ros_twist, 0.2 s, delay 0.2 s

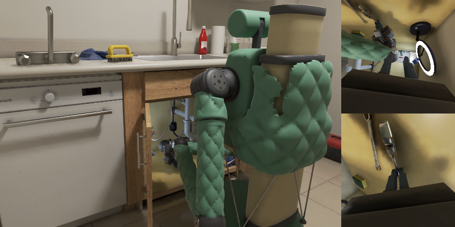R 655 27 31, 8 -50 -86, -26 82 -50, 8. L 495 188 240, 83 -14 -55, 22 97 7, 30. Base. Camera -735 931 906, 82 -50 -28, -52 -85 1

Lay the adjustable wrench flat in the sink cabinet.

right_twist: {linear: {x: 0.001, y: 0.000, z: 0.002}, angular: {x: -0.01, y: 0.00, z: 0.00}}
right_gripper: {position: 0.034}
left_twist: {linear: {x: 0.000, y: 0.000, z: 0.000}, angular: {x: 0.00, y: 0.00, z: 0.00}}
left_gripper: {position: 0.030}
cmd_vel: {linear: {x: 0.000, y: 0.000}, angular: {z: 0.00}}
